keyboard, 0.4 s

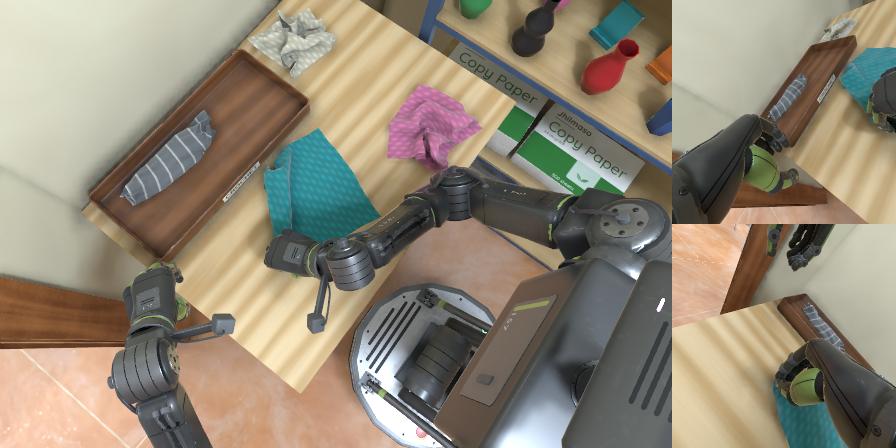R -90 892 145, -9 100 3, -94 -9 34, 0, tips 15 45 122, 21 55 125, 4 52 124, -13 50 122, -28 52 109. L -259 783 81, -2 100 6, 37 6 -93, 35, tips 15 -22 125, 21 -72 126, 4 -72 125, -12 -72 122, -27 -74 109. Base. Camera 933, 1 97 25, 100 -1 0

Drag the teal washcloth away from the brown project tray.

R> d13 f6 s35 q3 L> a9 w4 q2 x1
